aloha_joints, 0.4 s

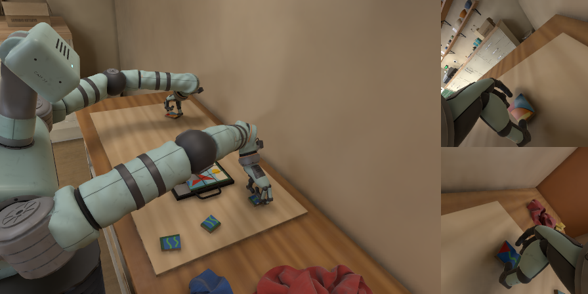R joints 124 23 -126 51 143 -108 163, 670 -145 25, 0 0 -100, 7 -100 0, 24, tips 13 14 91, 14 64 92, 5 36 60. L joints 98 59 -82 49 118 -133 171, 642 463 29, 0 0 -100, 41 -91 0, 34, tips 13 -7 92, 13 -71 93, 6 -36 62. Torso joints 124. Base. Camera 190 -632 627, 47 70 -54, 86 -50 10
[1.711, 1.025, -1.428, 0.848, 2.056, -2.325, 2.988, 0.42, 0.013, -0.007, 0.092, 0.013, -0.071, 0.093, 0.006, -0.036, 0.062, 2.170, 0.410, -2.193, 0.887, 2.500, -1.885, 2.839, 0.29, 0.013, 0.014, 0.091, 0.014, 0.064, 0.092, 0.005, 0.036, 0.060, 0.124, 0.000, 0.000, 0.000]

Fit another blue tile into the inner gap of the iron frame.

[1.711, 1.026, -1.428, 0.851, 2.057, -2.326, 2.990, 0.42, 0.013, -0.008, 0.093, 0.012, -0.071, 0.094, 0.006, -0.036, 0.062, 2.217, 0.473, -2.166, 1.011, 2.399, -1.818, 2.751, 0.40, 0.012, 0.008, 0.092, 0.013, 0.070, 0.093, 0.005, 0.036, 0.062, 0.124, 0.000, 0.000, 0.000]
